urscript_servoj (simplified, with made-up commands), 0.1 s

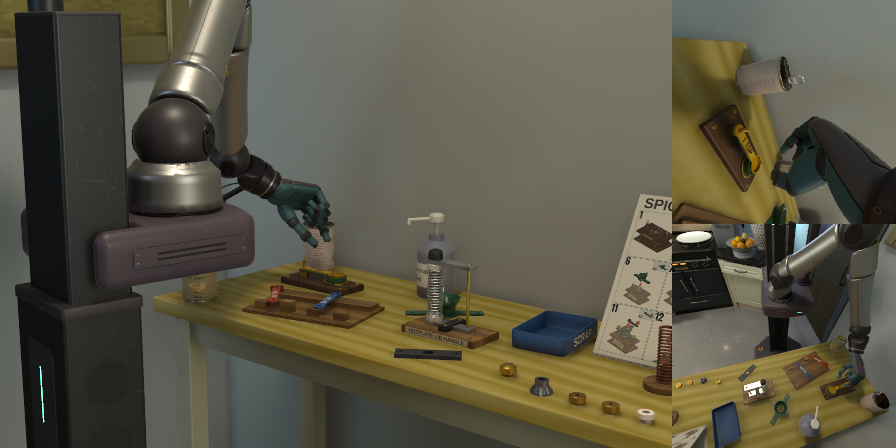R joints -40 48 9 107 82 -53 -83, 500 232 871, 26 -57 -78, 94 34 6, 14, tips 15 26 124, 15 68 126, 7 42 71, -10 41 63, -22 39 57. Torso joints 702. Base. Camera -663 -1308 1281, 60 77 -19, 79 -62 0
servoj([-0.6908, 0.8462, 0.1525, 1.8589, 1.4247, -0.9243, -1.4461])
rq_move(217)
set_thumb([0.015, 0.026, 0.124])
set_index([0.015, 0.068, 0.126])
set_middle([0.007, 0.042, 0.071])
set_ring([-0.010, 0.041, 0.063])
set_little([-0.022, 0.039, 0.057])
set_torso([0.702])
set_base([0.000, 0.000, 0.0000])

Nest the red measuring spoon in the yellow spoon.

servoj([-0.6738, 0.7774, 0.1317, 2.0325, 1.1018, -0.8397, -1.3053])
rq_move(218)
set_thumb([0.015, 0.025, 0.124])
set_index([0.015, 0.068, 0.125])
set_middle([0.007, 0.042, 0.072])
set_ring([-0.010, 0.041, 0.065])
set_little([-0.021, 0.040, 0.058])
